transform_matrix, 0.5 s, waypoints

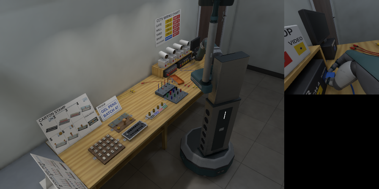R 808 -199 41, 73 36 -59, 41 -91 -5, 5, tips 11 33 123, 16 60 125, 6 45 63. Base. Camera -1246 1004 1243, 78 -21 -59, -30 -95 -6
matrix: 0.553 0.410 0.726 0.808 0.202 -0.911 0.360 -0.199 0.808 -0.053 -0.586 0.041; gripper: 0.005; thumb: 0.011 0.033 0.123; index: 0.016 0.060 0.125; middle: 0.006 0.045 0.063
base: 0.000 0.000 0.000

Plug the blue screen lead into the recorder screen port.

matrix: 0.558 0.404 0.725 0.817 0.178 -0.911 0.371 -0.195 0.810 -0.078 -0.581 0.040; gripper: 0.000; thumb: 0.018 0.063 0.111; index: 0.021 0.030 0.110; middle: 0.006 0.045 0.062
